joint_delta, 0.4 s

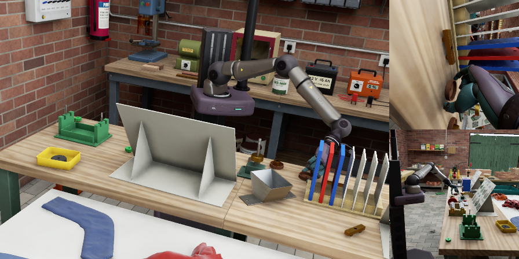R joints -44 72 -11 49 -46 70 58, 640 256 13, -13 -64 -76, 98 -20 0, 45, tips 15 6 125, 15 87 126, 6 44 74, -10 40 66, -22 39 59. Torso joints 696. Base. Camera 1991 -454 733, -91 17 -37, 15 98 9

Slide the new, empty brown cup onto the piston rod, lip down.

R500500500500500500500474t501512499i501484499m500500498r500500498l501500498 B500500500
